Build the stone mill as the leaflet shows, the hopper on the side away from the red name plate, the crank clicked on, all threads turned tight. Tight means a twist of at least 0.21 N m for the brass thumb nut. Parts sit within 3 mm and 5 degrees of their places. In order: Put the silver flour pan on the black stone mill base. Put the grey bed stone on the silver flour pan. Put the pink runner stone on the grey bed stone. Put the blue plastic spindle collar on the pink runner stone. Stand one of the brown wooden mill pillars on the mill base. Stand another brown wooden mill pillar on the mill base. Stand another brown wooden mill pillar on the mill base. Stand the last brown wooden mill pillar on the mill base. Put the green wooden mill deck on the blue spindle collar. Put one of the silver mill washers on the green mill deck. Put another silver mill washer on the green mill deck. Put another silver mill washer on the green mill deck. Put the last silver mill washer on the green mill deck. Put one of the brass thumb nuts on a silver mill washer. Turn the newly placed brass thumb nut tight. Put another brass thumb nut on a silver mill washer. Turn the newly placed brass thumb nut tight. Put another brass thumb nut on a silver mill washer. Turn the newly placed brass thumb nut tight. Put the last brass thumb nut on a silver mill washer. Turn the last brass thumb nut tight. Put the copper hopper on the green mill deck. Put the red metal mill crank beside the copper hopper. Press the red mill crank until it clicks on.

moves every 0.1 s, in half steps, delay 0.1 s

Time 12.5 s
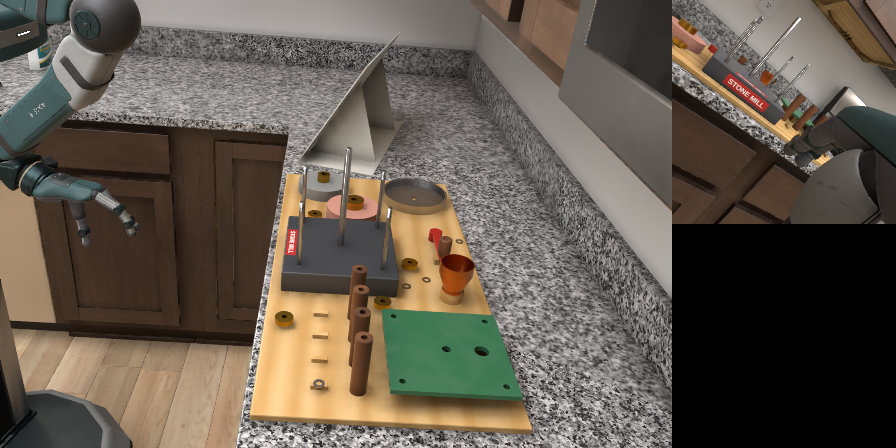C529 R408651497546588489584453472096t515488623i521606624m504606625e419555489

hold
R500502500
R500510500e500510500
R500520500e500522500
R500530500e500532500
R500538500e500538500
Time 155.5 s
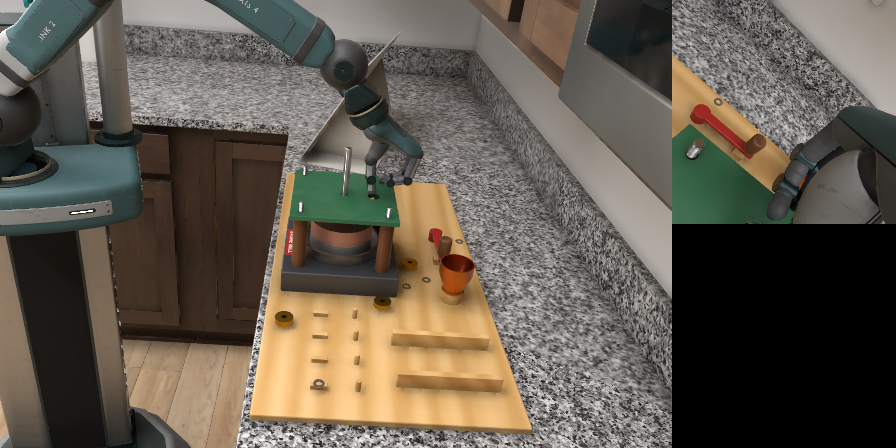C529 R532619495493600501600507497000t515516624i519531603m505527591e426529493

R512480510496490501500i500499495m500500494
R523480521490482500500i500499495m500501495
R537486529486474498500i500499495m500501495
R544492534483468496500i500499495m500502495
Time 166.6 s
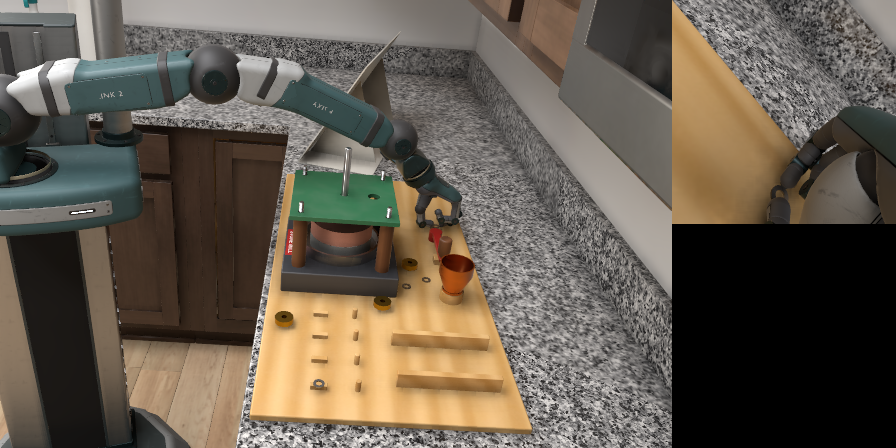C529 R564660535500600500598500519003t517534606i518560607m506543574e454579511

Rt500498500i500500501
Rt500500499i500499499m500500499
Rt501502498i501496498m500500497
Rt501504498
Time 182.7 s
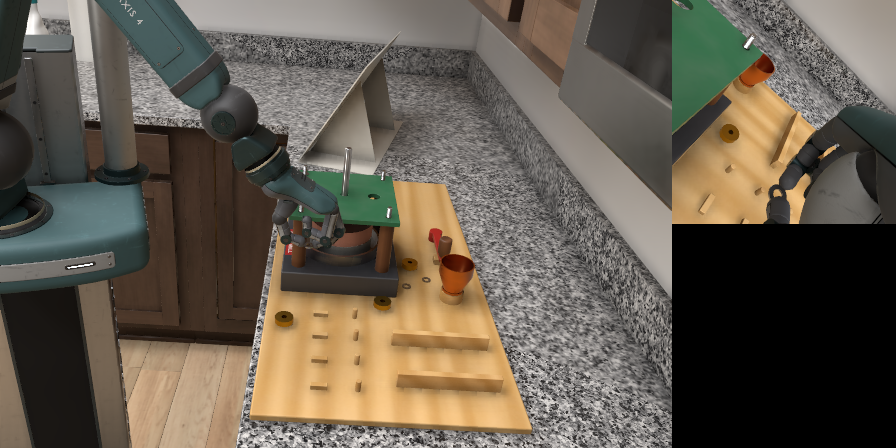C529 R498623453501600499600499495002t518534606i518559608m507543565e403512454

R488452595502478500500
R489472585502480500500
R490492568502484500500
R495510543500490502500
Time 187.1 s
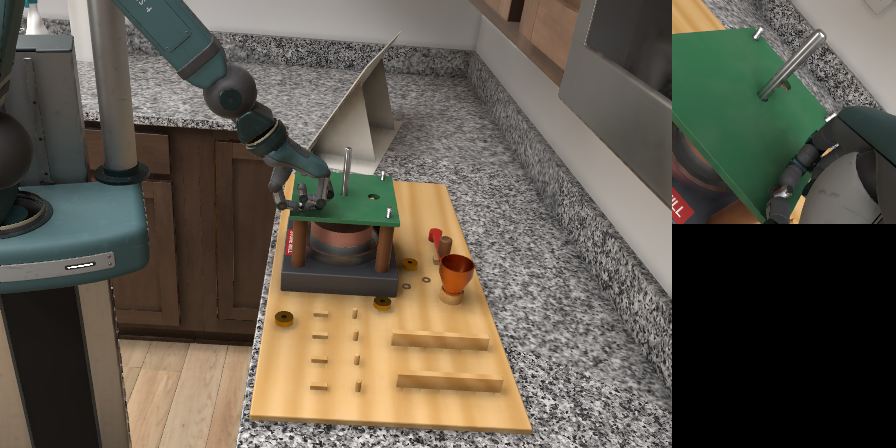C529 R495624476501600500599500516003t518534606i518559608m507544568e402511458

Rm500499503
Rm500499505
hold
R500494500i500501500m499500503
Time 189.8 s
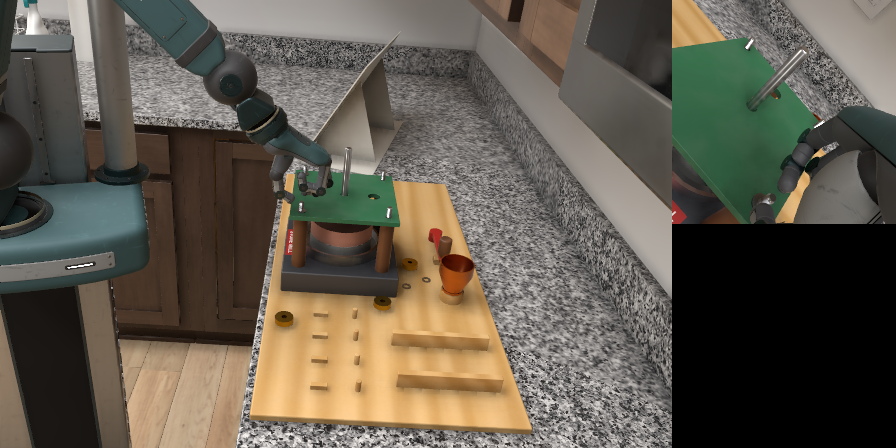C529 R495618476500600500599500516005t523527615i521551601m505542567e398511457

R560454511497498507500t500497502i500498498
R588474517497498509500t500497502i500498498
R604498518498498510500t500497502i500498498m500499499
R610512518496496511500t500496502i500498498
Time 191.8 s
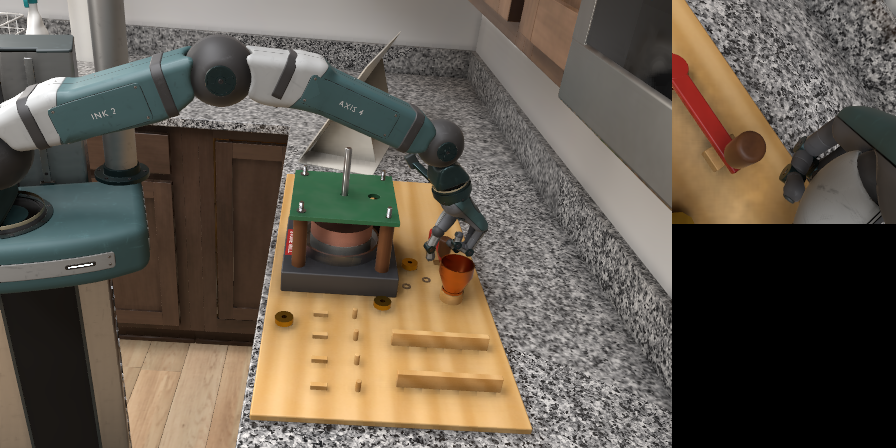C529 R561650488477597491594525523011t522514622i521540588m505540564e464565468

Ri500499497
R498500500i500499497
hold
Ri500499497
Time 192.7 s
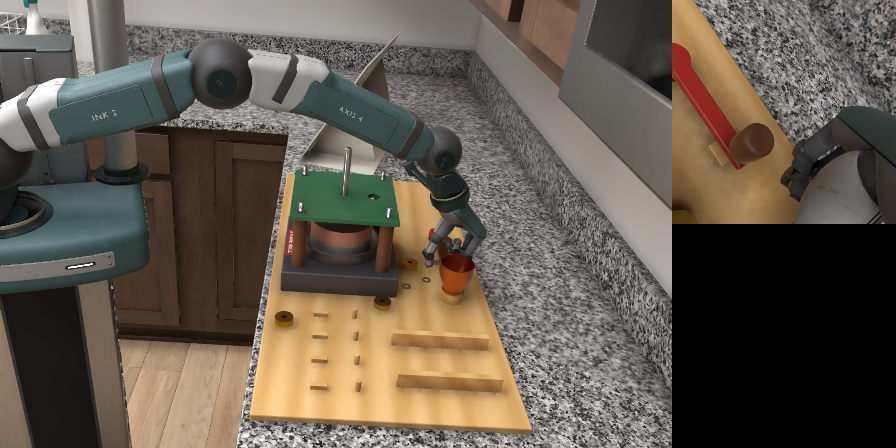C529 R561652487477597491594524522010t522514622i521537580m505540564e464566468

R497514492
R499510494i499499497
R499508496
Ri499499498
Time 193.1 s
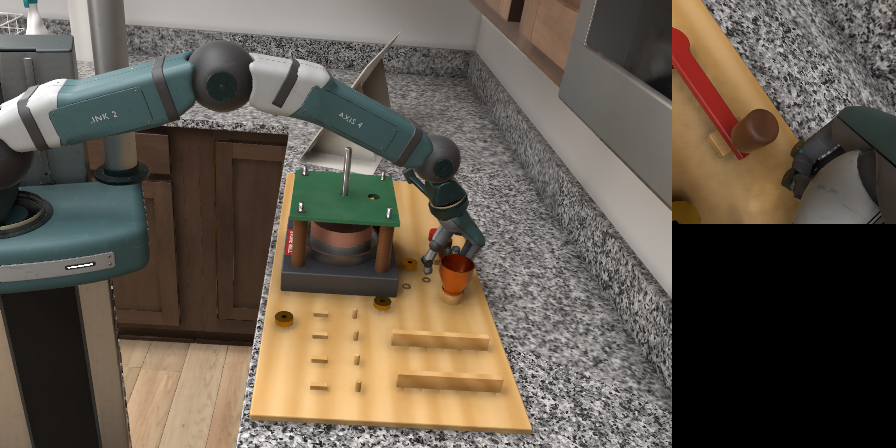C529 R561655486477597491595524522009t522514622i520536577m505540564e464567468

Ri500499498
Ri500499498
Ri500499498
R498498502498498502500i500500498
R498500502498494502500i500500498
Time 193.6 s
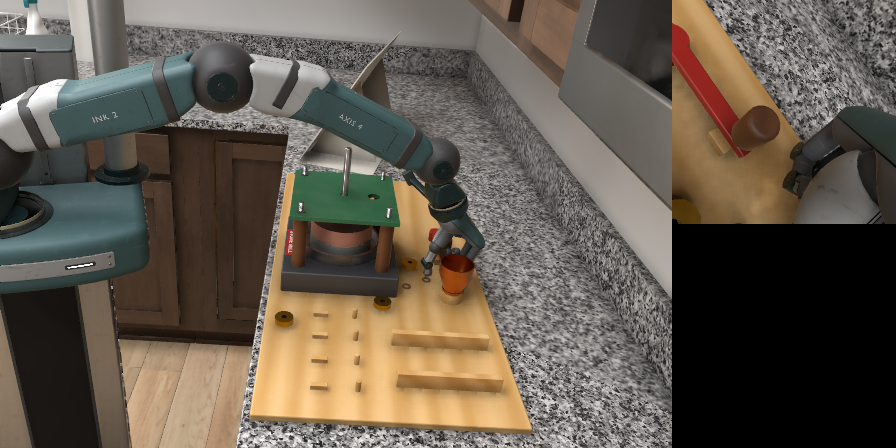C529 R561656485477597491595524522009t522514622i520535574m505540564e464567468

R499502504496490503500
R499502504495490505500i500500498
R499506504497492505500
R500508502498494502500
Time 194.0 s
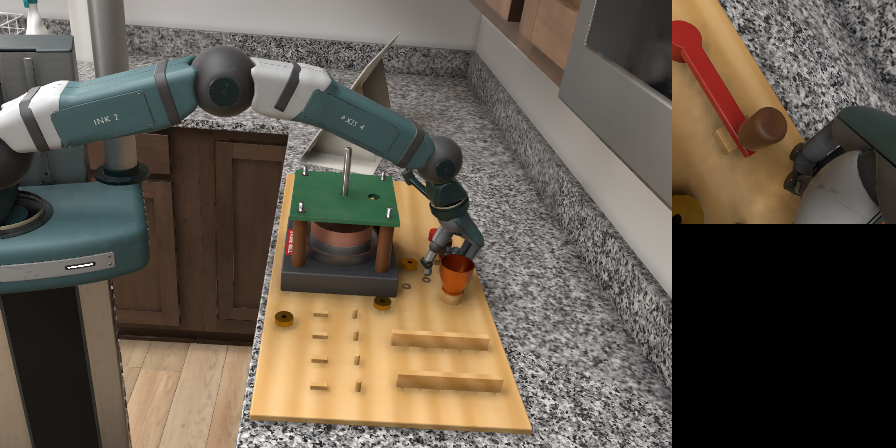C529 R561656486475596487592527526009t522514622i520535572m505540564e465569468

R500508500i500501499
R500510500
hold
Ri500501499
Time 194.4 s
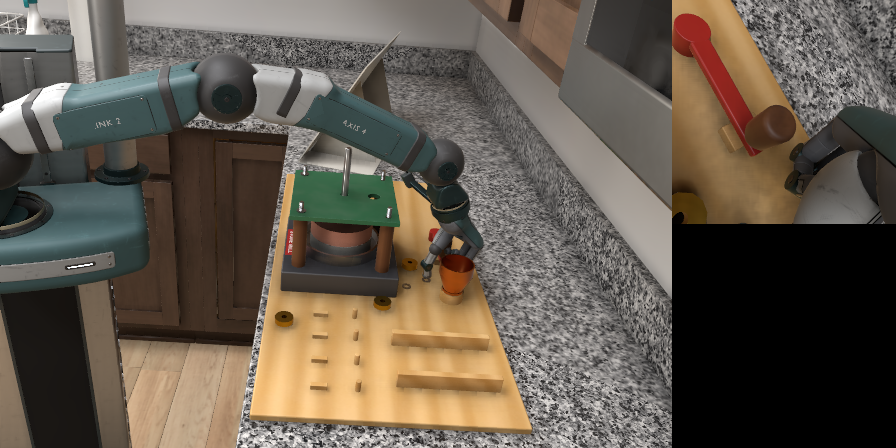C529 R561658486475596486592528529009t522514622i520536570m505540564e466571469

R498500498500500500500t501501500
Rt501502500
Ri500501499
R500500500t501501500
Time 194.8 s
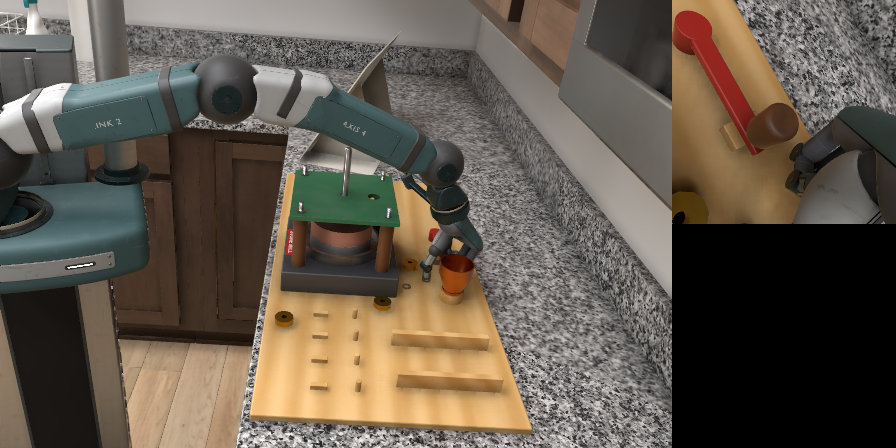C529 R561658486475596486591529529009t522514622i520537569m505540564e466571468

R500502500
R500504500t501500500i500501499
R507504503t501499500
R513504504
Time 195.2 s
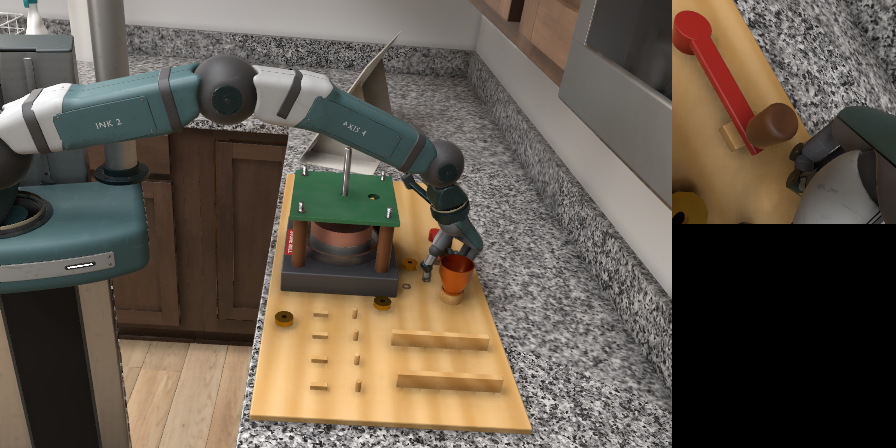C529 R561658486475596486591529529010t523514622i520538568m505540564e466572468

R521502507500500498500t501500500i500501499
R525500506501500496500t501501500
R526498508500500490500t501502500
R526496508502500488500t501503500i500501499
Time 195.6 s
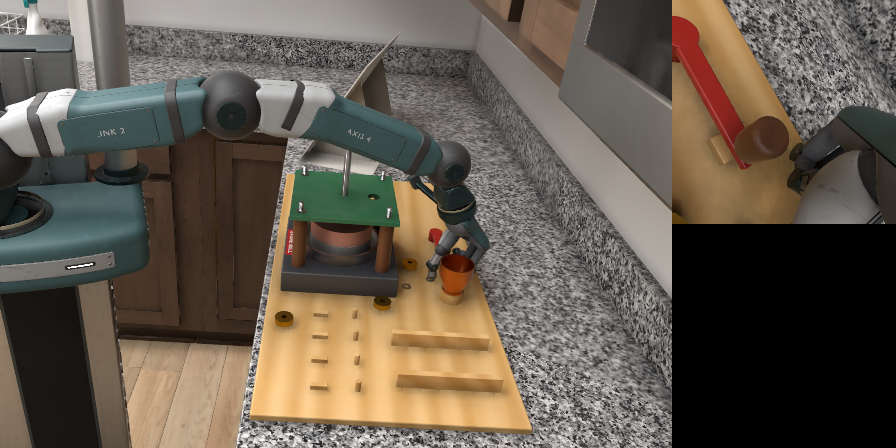C529 R565658487475596486592528529012t524512622i520539567m505540564e467578469

R526496508502500484500t501504500
R525496506504498483500
R525496506502498484500i500501499
R528498508502500488500t500503500
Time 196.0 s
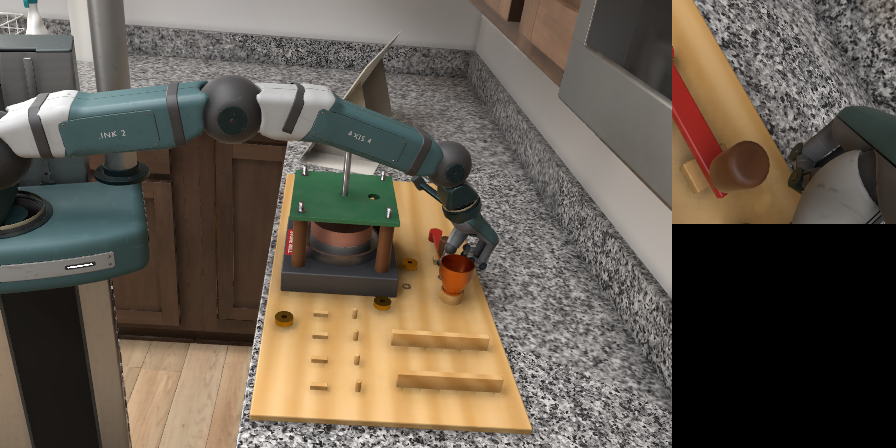C529 R570657489484598487594519529012t525513622i520540566m505540564e467579469

R528500508502500488500
R526500508502500488500t500503500i500501499
R525498506502500486500
R525498506502500486500
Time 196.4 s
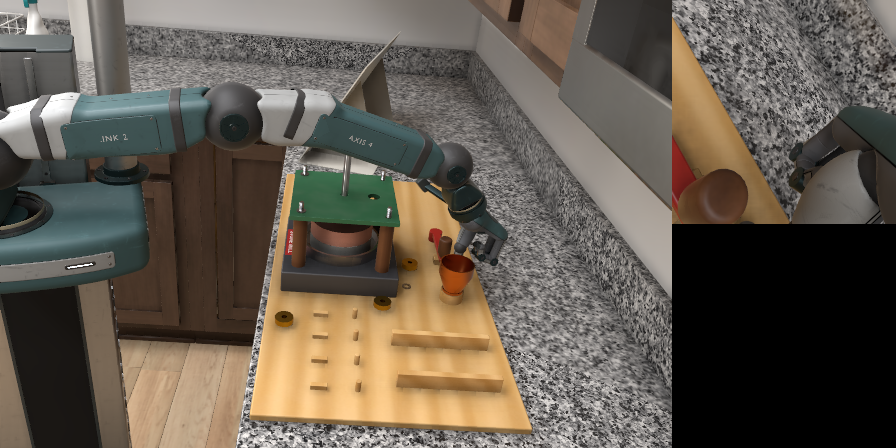C529 R576656491494599489595509530011t525514622i520541565m505540564e468582470

R523498507502500486500i500501499
R517498505502500488500t500502500
R509492503t501503500
R502482502
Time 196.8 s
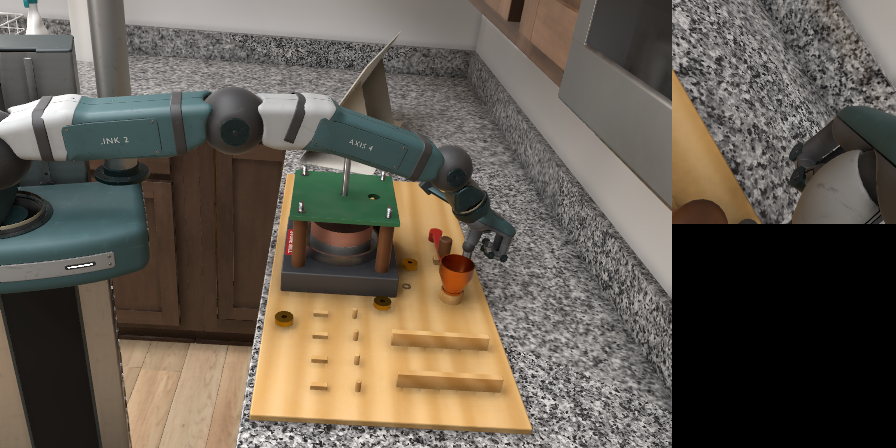C529 R581655492503599490595500530010t525516622i520542564m505540564e468583470

R502468500
R500462500
R500474500
R500490500
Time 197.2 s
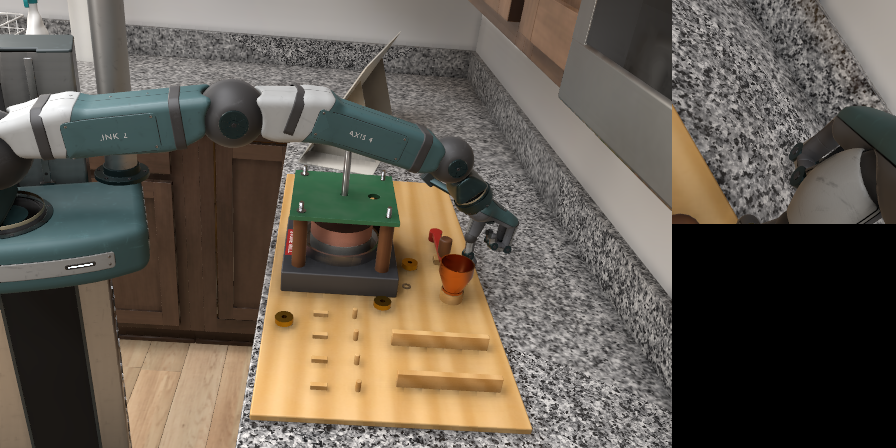C529 R581650492504599490595499530007t526519622i520542564m505540564e467580470

hold
hold
Rt499499500
Rt499506500
hold
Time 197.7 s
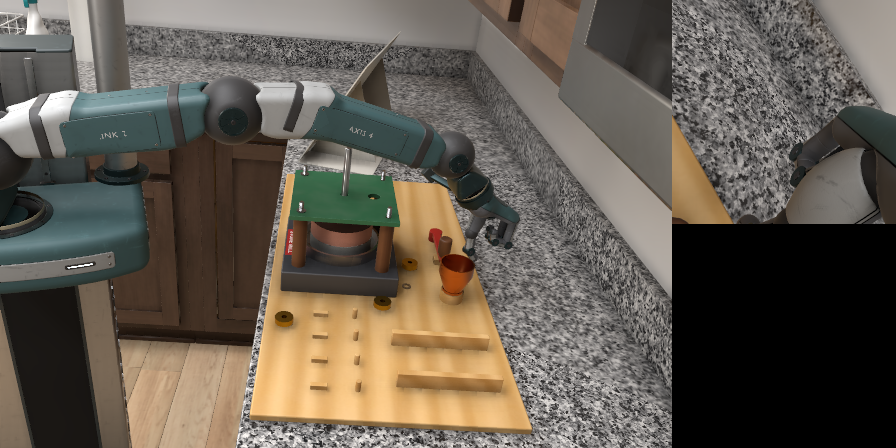C529 R581649492504599490595499530007t526519622i520542564m505540564e467580470

Rt500506500
Rt500506500
Rt500506500
Rt500505500
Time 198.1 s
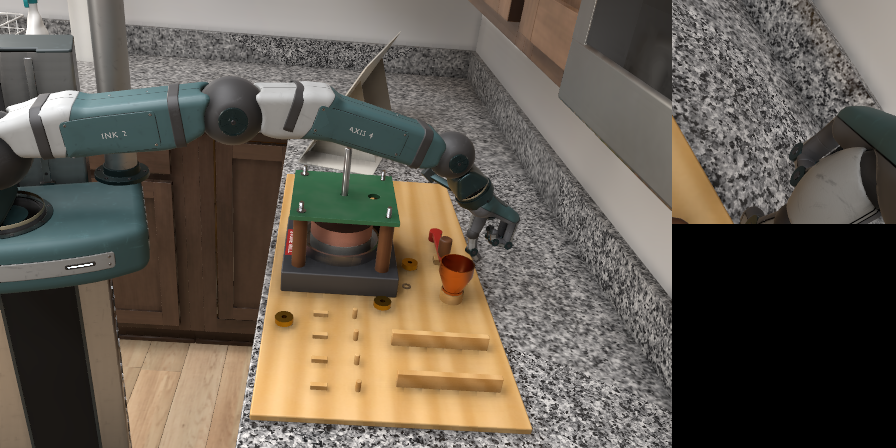C529 R581649492504599490595499530001t525525622i520542564m505540564e467580470

hold
Rt499501500
Rt499500500
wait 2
R489500496496496503500
R480500491491490507500t499499500
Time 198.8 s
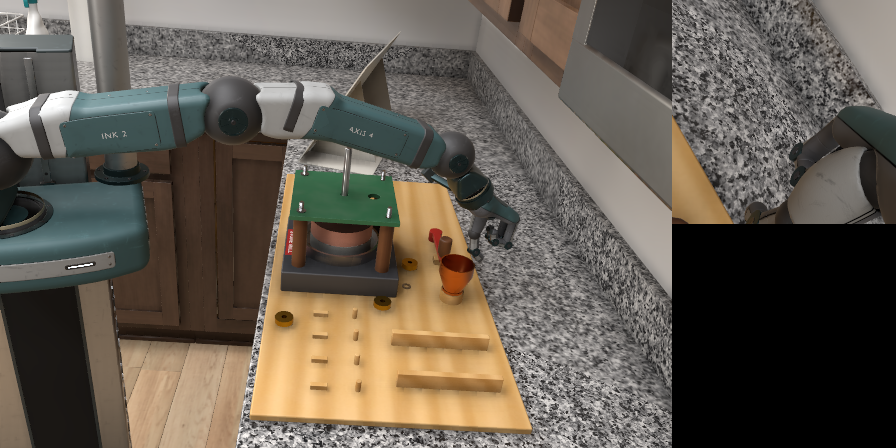C529 R581649492504599490595499530000t524530622i520542564m505540564e467580470

R476500486488486512500
R473502484488486512500
R469502484486484514500t499500500
R465502483486482514500
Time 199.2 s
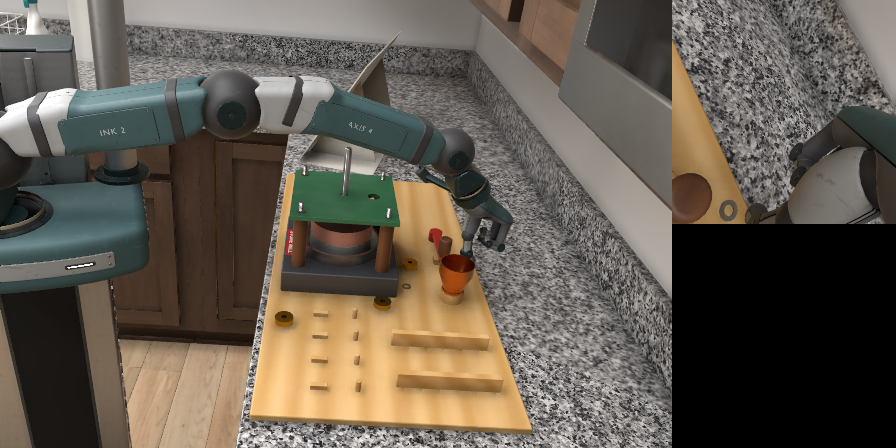C529 R577649489498599483592508538000t524529622i520542564m505540564e467577469

R465502483486482516500
R463502485487482520500
R462504488489484522500
R462504490489484522500
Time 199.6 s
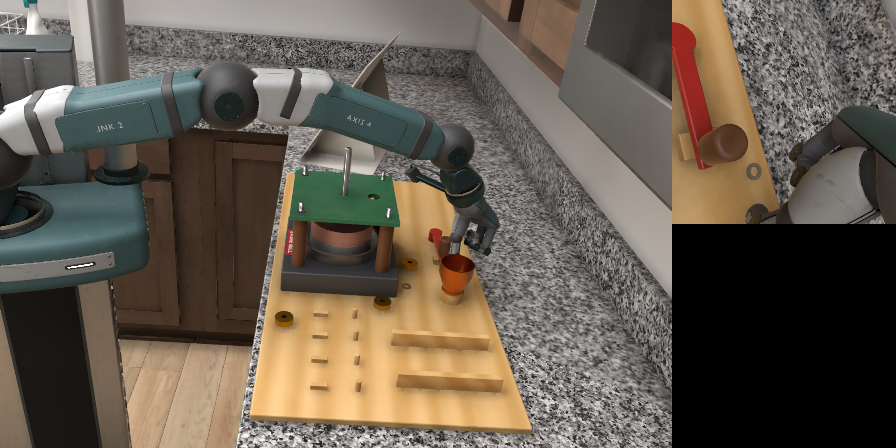C529 R569650486490596473585523548000t523529622i520542564m505540564e466574469

R460504490491486522500
R458506490493488519500
R458504490494492515500
R458502490496494513500
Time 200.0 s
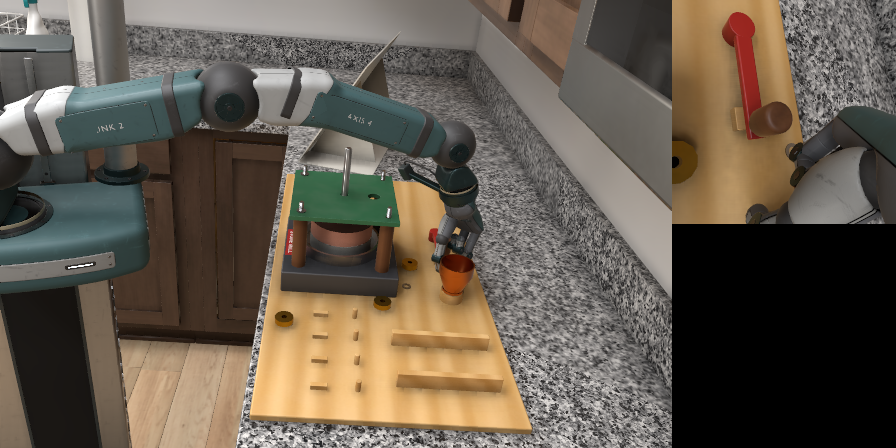C529 R561651483479591465575538555000t523529622i520542564m505540564e466574469

R462502490
R466502491499500504500
R479500495
hold
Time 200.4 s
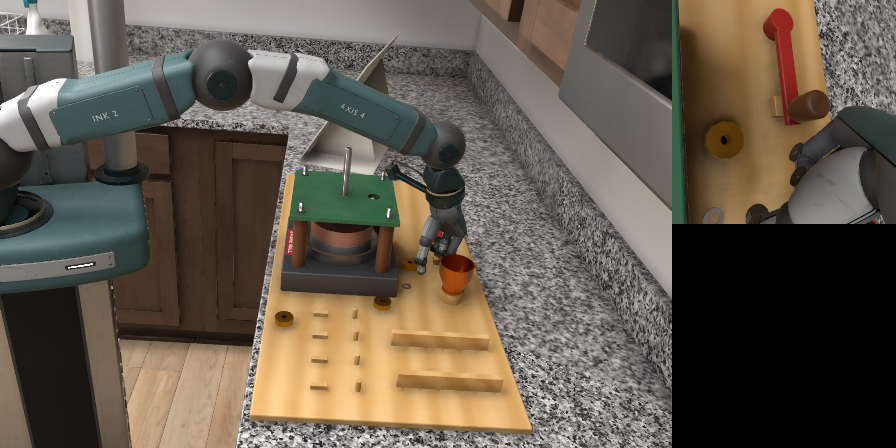C529 R552651481475589463571543556000t523529622i520542564m505540564e464565468

R500500500
hold
hold
hold
R490510500498496502500
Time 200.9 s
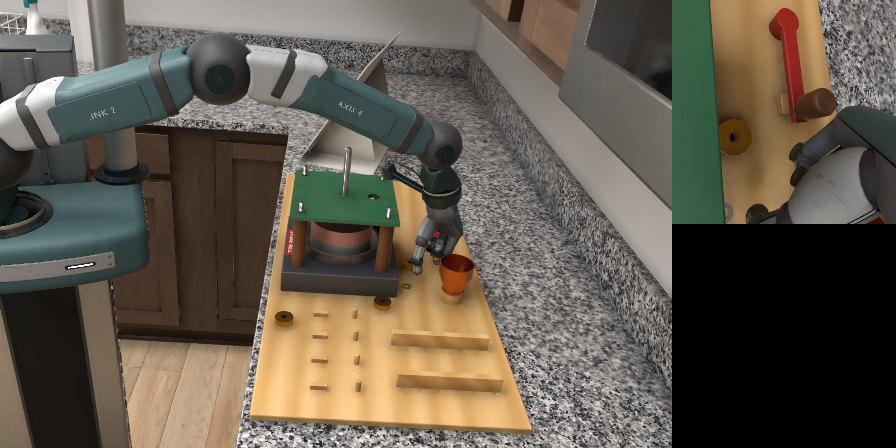C529 R551651481475589463571544556000t523529622i520542564m505540564e463564468

R482520499497492505500
R479524497497492507500
R481524497497494507500
R490520498498496502500
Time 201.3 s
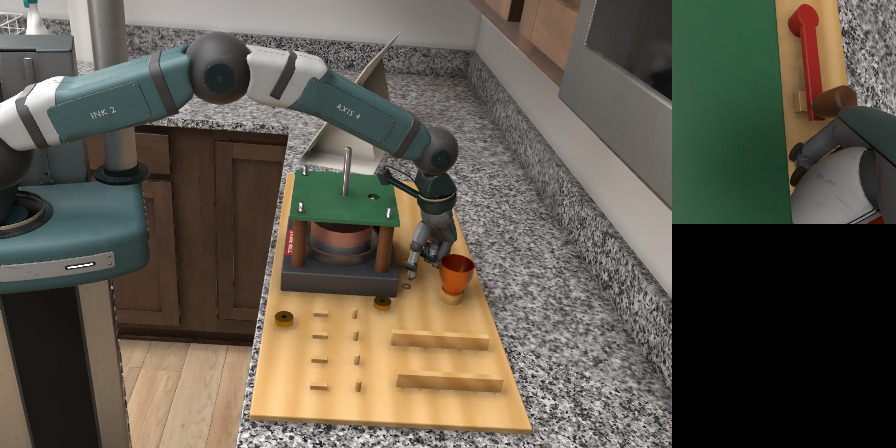C529 R549654481474588461568546558000t523529622i520542564m505540564e463564468

R496514501
R498508500
R500502500500500500500
Rt499500500
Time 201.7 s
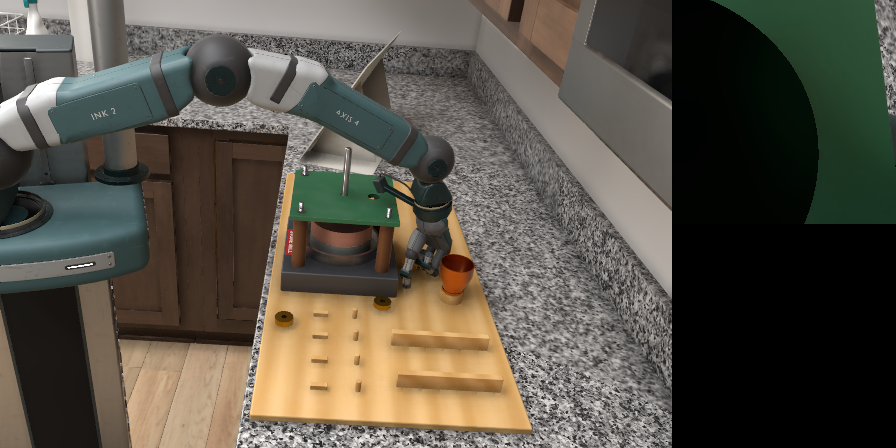C529 R547658481473587459566547559000t523529622i520542564m505540564e464565469

hold
hold
R498502500
R500504500
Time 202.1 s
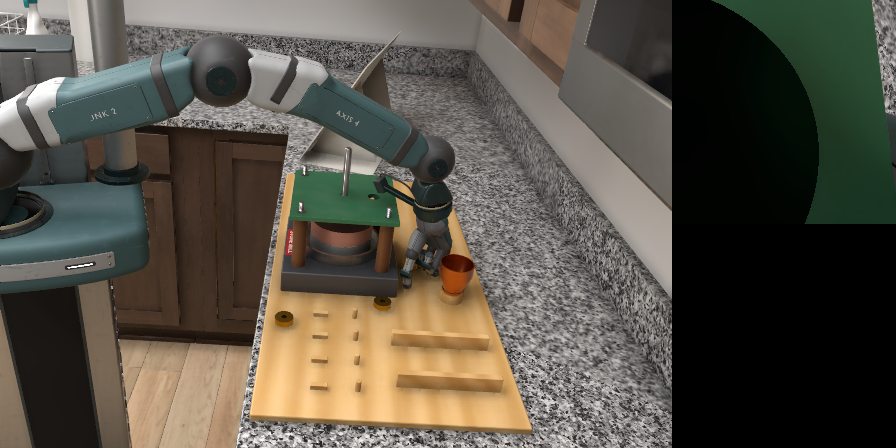C529 R547658481473587459565547559000t522529622i520542564m505540564e464565469

R506502501502502498500
R514502502501504496500
R523502503503510495500
R527502504502512498500
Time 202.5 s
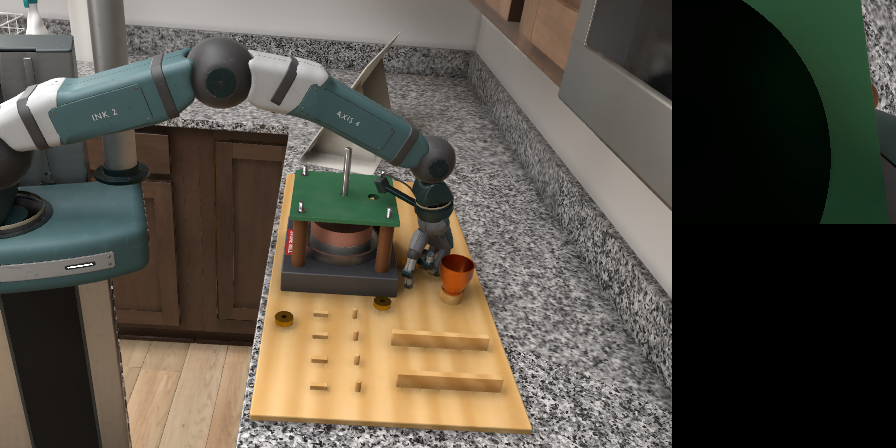C529 R549658481474588460567546558000t522528622i520542564m505540564e464566469

R531502503502510502500
R529502506500506502500t500501500
R527502506501504496500i501500500
R527500506503502491500
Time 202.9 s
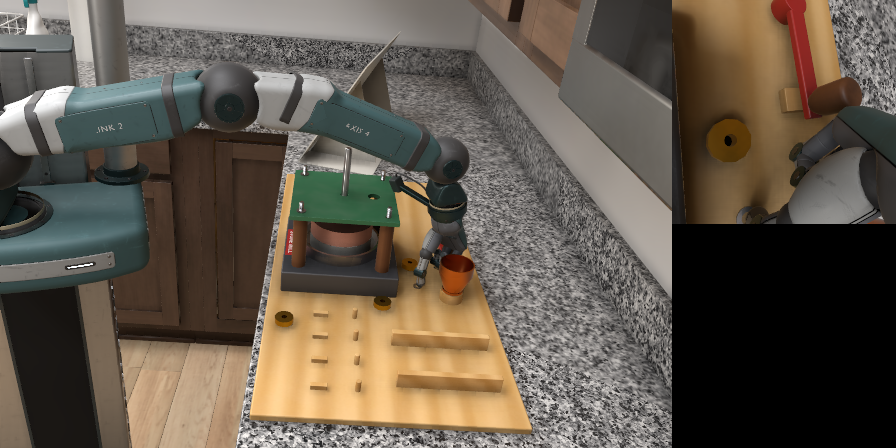C529 R554658482471588463571546554000t522528622i520542564m505540564e467576469

R529498506504506487500
R529498504504508485500
R527498504504506485500
R527500506502500488500
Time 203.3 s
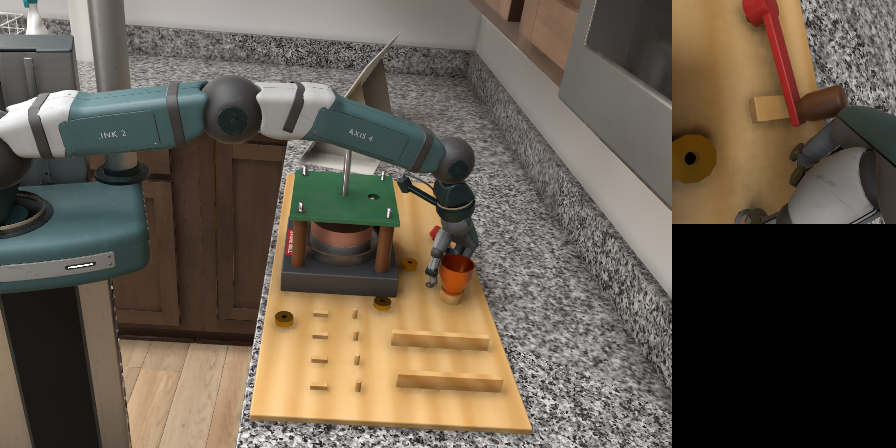C529 R561657483477591466576539552000t522526622i521542564m505540564e467579469

R528500508502502488500
R529500506504506485500
R529498504505508483500
R527498504505508483500
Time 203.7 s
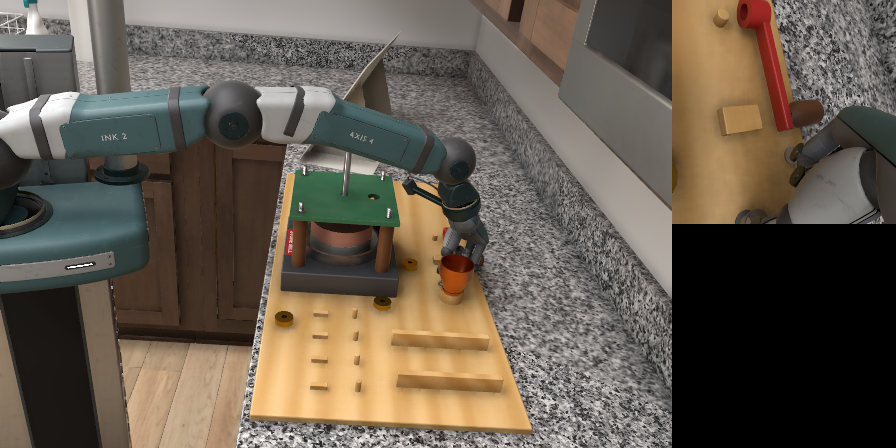C529 R566657485484594469581530551000t522526622i521542564m505540564e468581469

R527500506505504483500
R528500508504502483500
R528500508504500483500
R525500506504500485500
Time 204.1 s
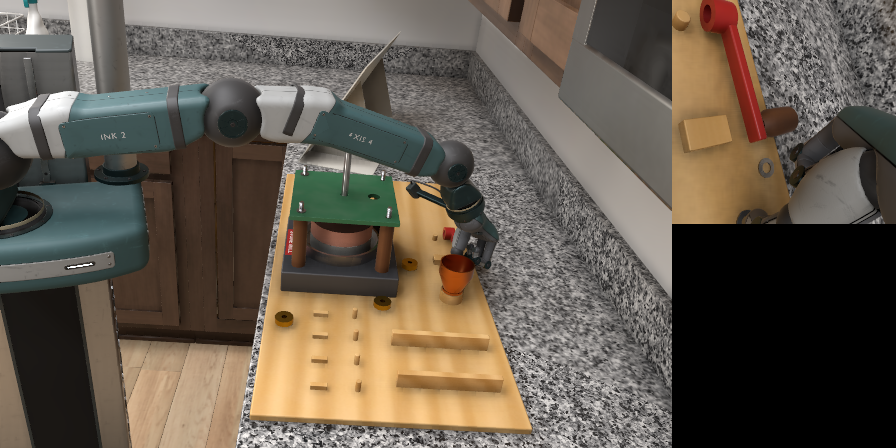C529 R572656486494596473585519549000t521526622i521542564m505540564e468580469

R523502507502500490500
R519500505501500494500
R510494502t500501500
R504484501
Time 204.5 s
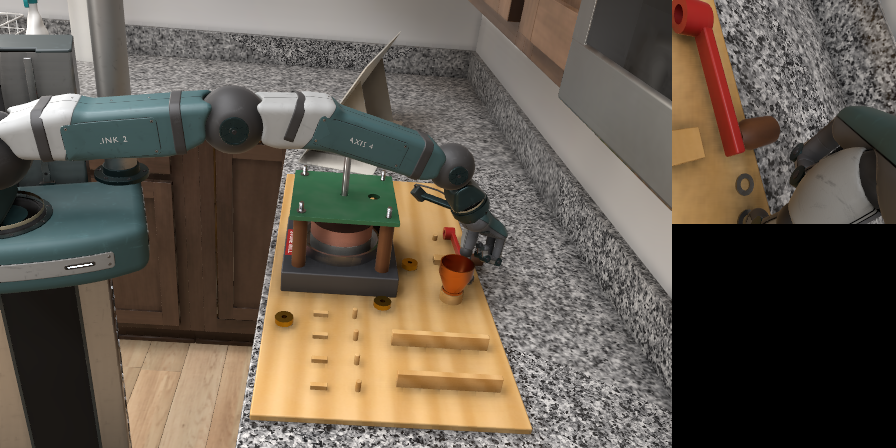C529 R578656487501597474587512549000t521527622i521542564m505540564e468583469

R500468500
R498462500
R500474500
hold
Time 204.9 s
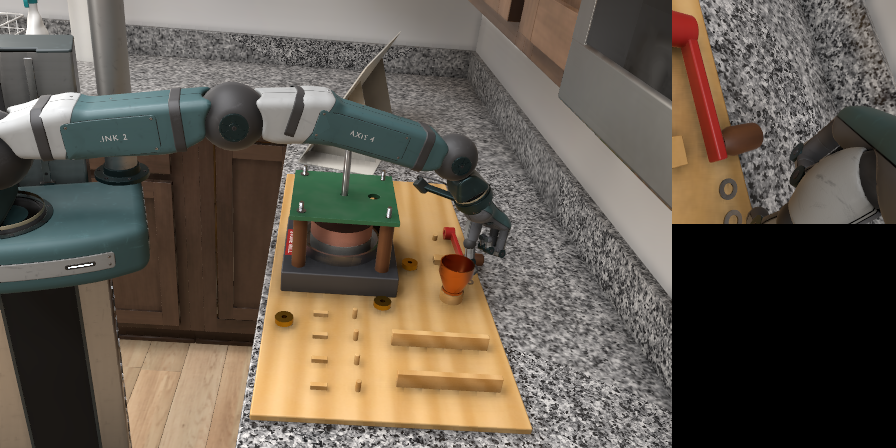C529 R578651487502597474587511549000t521528622i521542564m505540564e468581469

R500498500
hold
hold
R499500506
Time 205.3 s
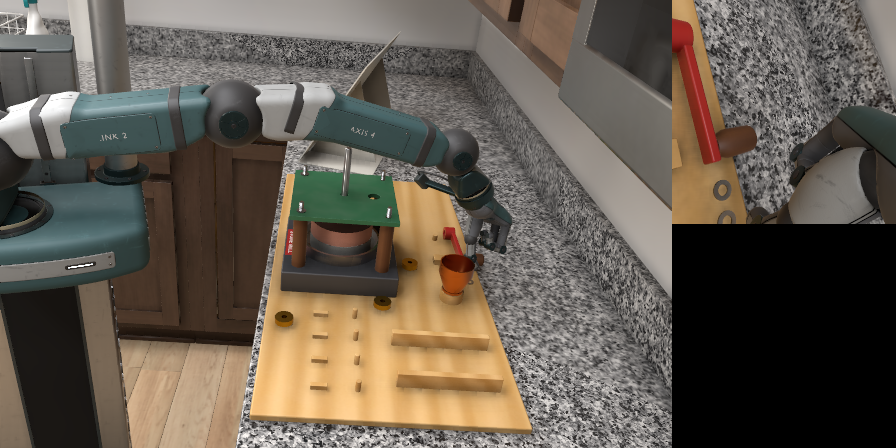C529 R578649487502597474587511549000t521528622i521542564m505540564e468580469

R498500512500498500500
R498500514
R498500512500498500500
R499500508
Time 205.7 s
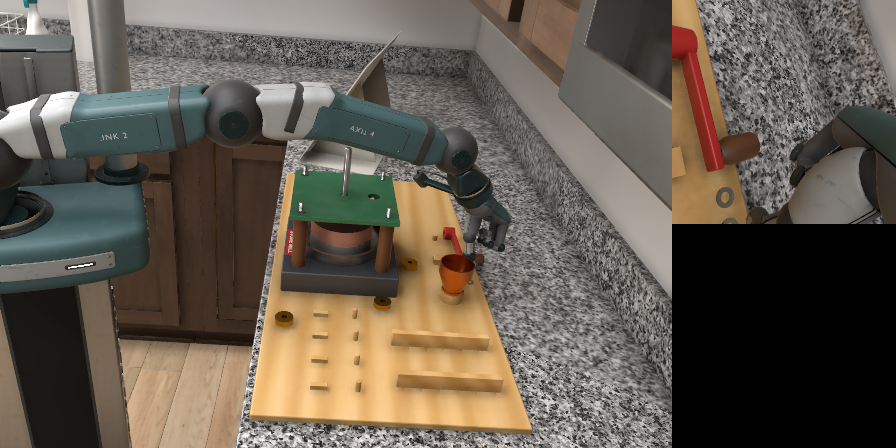C529 R578649489502597474586511550000t521528622i521542564m505540564e468581470

hold
hold
hold
Rt497489496i501506529m501502509
Rt495477502i498522553
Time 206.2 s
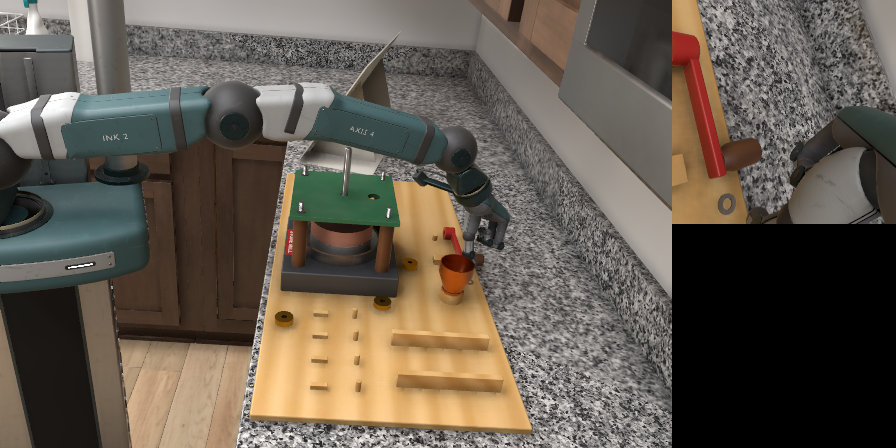C529 R578649490502597474586511550000t521528622i521542564m505540564e468582470

Rt495466503i494545558m501502507
Rt497470503i492555534
Rt498481499i497543509m500502502
Rt499492498
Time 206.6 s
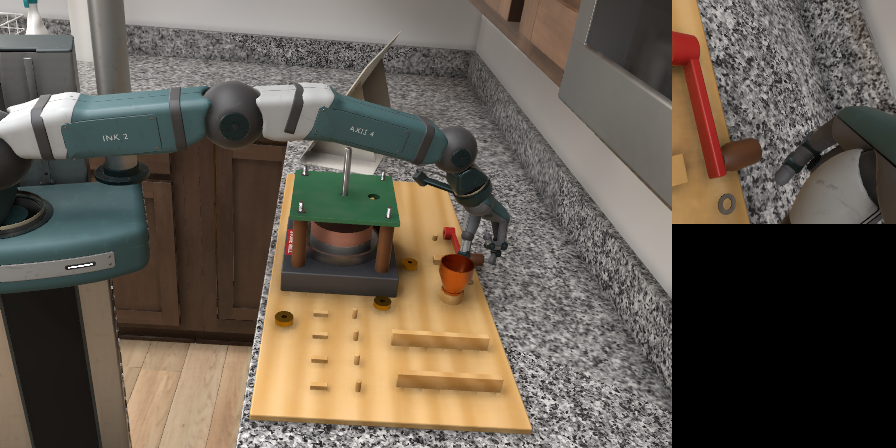C529 R578649490502597474586511550051t516496625i516582627m506542573e468582470

Ri500510497
hold
hold
Rt500511501i500488500
R498500498502502500500i500487501
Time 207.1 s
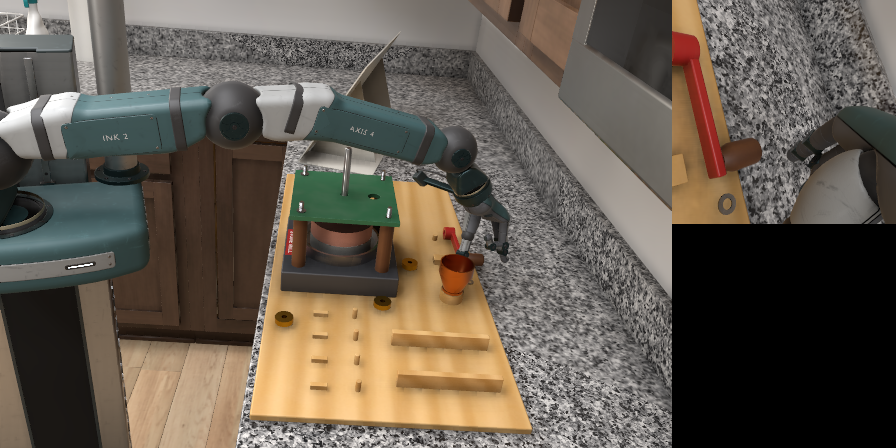C529 R578649490502597474586511550070t515488623i515603625m506544575e468582470

R498500498502504500500t500513500i500488498
R497500496502504500500t500510496i500489487
R497500496504506499500t500511490i501488483
R495502497504508499500t500513483i501490485
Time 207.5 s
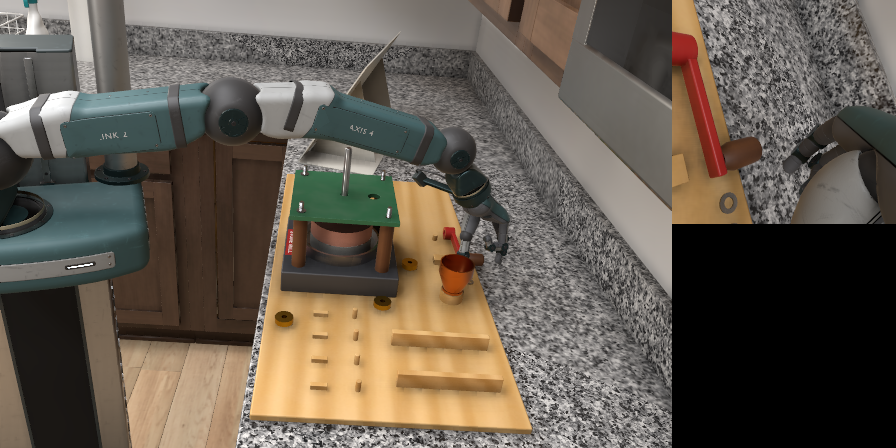C529 R578650490502597476587510548043t515505622i515583619m506544575e467580470

R495502497504508499500t500510486i501491493
R493502497506508501500t501511491i501490498
R495502495506510499500t501510497i501489500
R495502495506512499500t502512499i501495500
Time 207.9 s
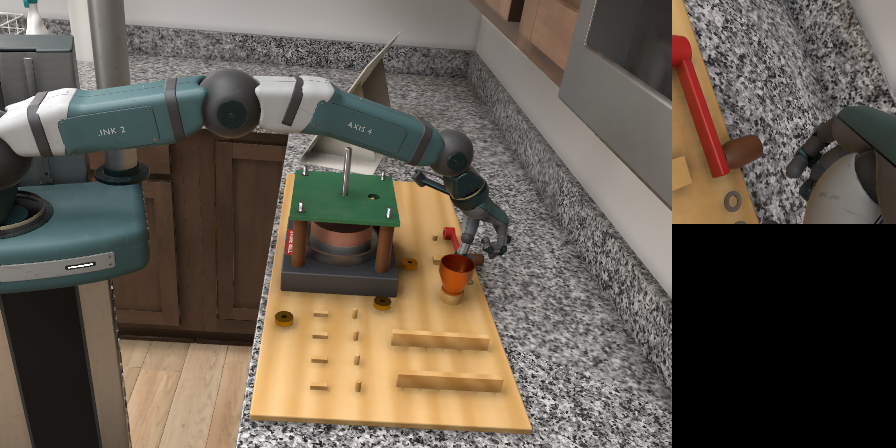C529 R577650489500598479590509544026t516517607i517572608m506544575e467577470

R493502495506512499500t501506500i500500499
R493502495508512499500t499498499i500498499m500500498
R493502493508512499500t499497500i500497500m500500499
R493504493506510499500t500501500m500500501
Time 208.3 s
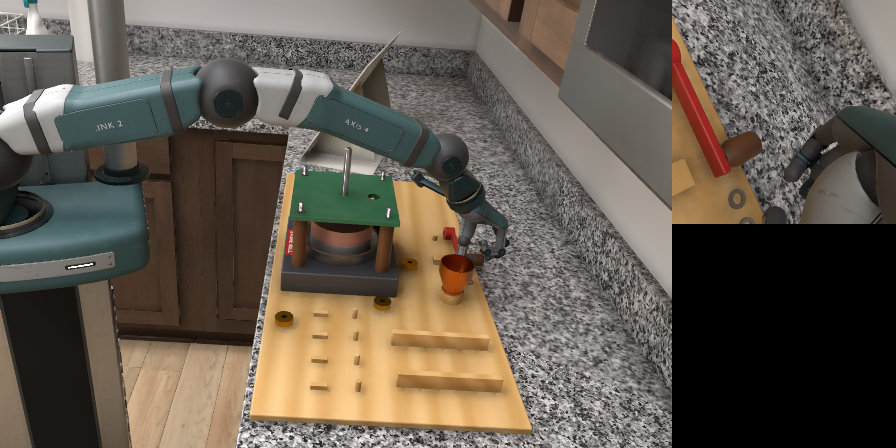C529 R575651488500599485593506535015t517525606i517567607m506544574e466573469

R493502493506510499500m500500501
R493504495508512499500t501504500
R493502495508512499500t500501499i500498499
R495502495506510499500t500502499i500496499m500500497
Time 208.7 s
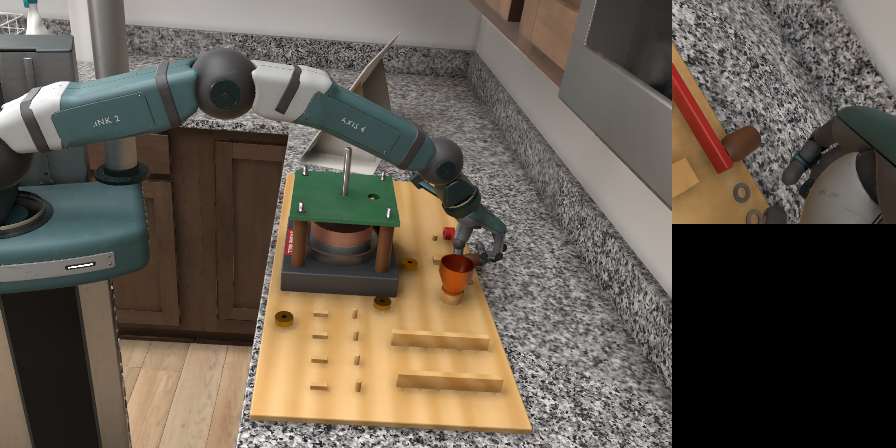C529 R574652487499600490596503528012t517527607i518564608m506543574e465569468

R495502495506508499500t500500499i500499500m499500500
R493504495506508499500t500503499i500498499m500500499
R493502497506508499500t500501501i499502501m500500502
R495502497504506499500
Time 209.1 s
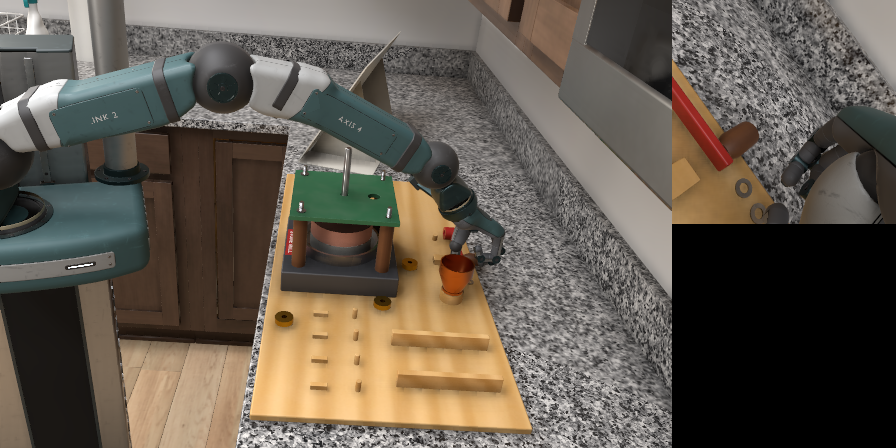C529 R573652487499600495598502522008t517529605i518562607m506543573e464567467

R497500496504504497500i500502501
R495502497504504497500i500501500
hold
hold
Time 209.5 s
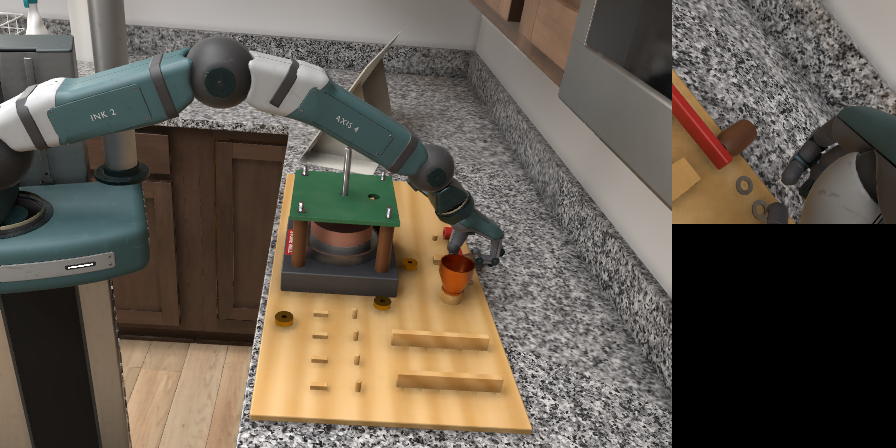C529 R572653486501600497598500518009t517530607i518564608m506543574e464565467

hold
R500508498500502502500
R499520496
R501530496
R501532496500502500500
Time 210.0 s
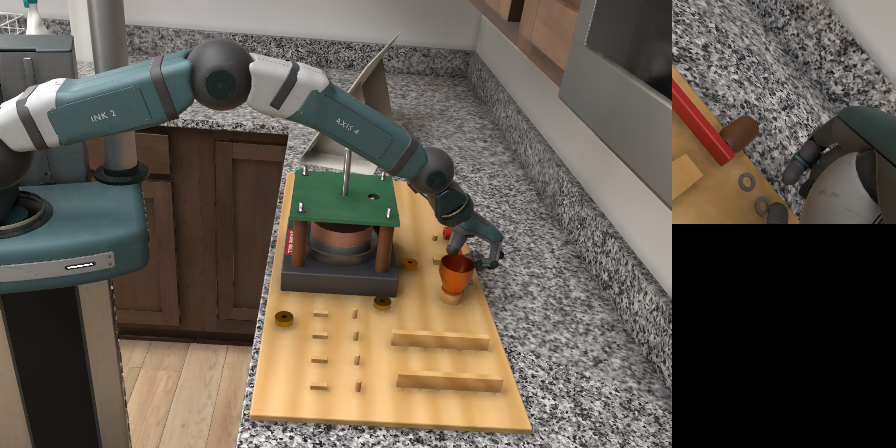C529 R572655486500600497598500518009t517530607i518564608m506543574e464566467

R500524498
R500516498
R500508500
hold
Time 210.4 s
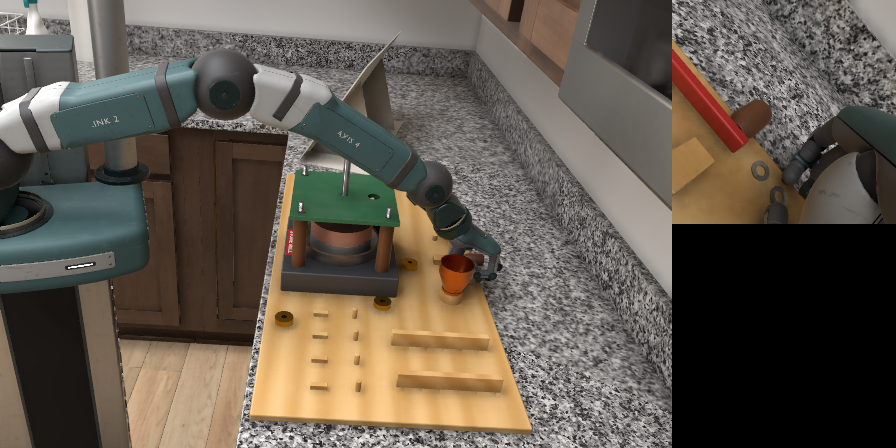C529 R572660485500600498599500517009t517529607i518564608m506543574e465569467

R498502500500500500500
hold
Rt501500500
Rt501505500i500496501
hold
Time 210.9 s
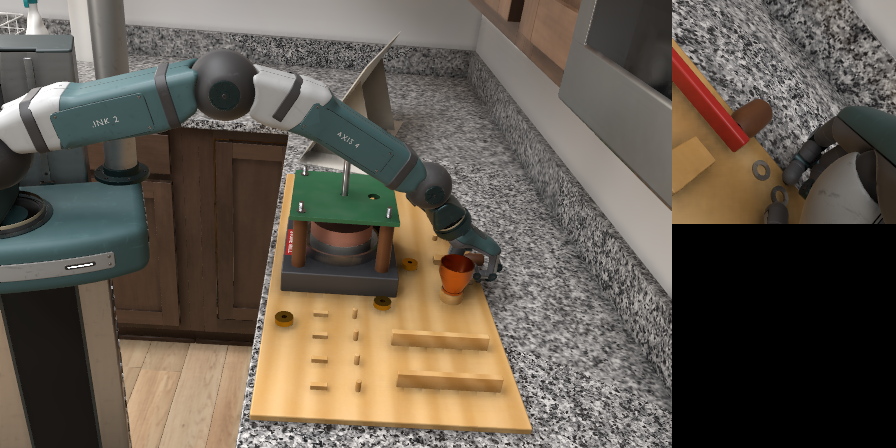C529 R572660485500600498599500517009t517530607i518564607m506543574e465569467

Ri500495501
Ri501495500
Ri501495500
R498502498t499497500i500499500
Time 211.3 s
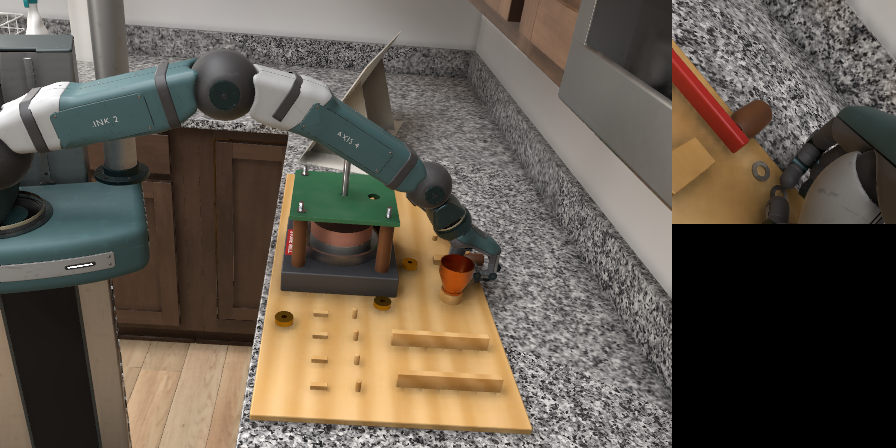C529 R572660485500600498599500517003t518534607i518560608m506543574e465569467

Rt500500498i500498499m500500498
Rt500502498i500498498m500500497
Rt500504498i500496498m500500497
Rm500500497
